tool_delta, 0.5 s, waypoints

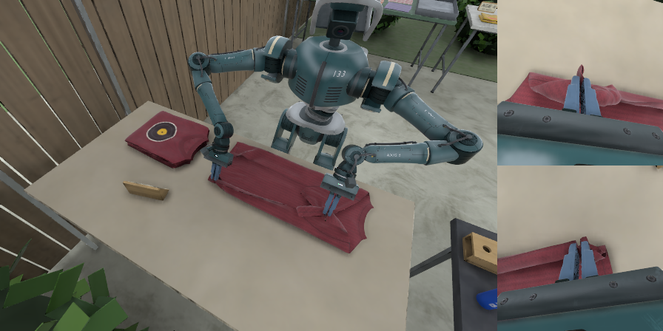R -127 796 601, -21 89 -41, -88 1 48, 6. L 286 707 391, -30 77 -56, -88 1 48, 4. Base. Camera 1661, 2 77 64, 100 -2 0

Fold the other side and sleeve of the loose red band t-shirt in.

R479500493499511500501 L427504490500508500502
